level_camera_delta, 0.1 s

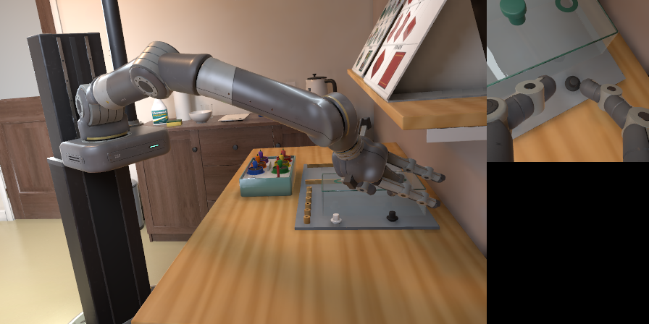R 288 325 858, 50 71 49, 75 -8 -65, 26, tips 0 -25 176, 30 124 157, 0 24 178, -30 125 157. Base. Camera 422, -2 26 97, 100 9 0

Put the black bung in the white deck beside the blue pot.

R525523505500503498500t500500500i500500500m500500500r500500500 B500500500
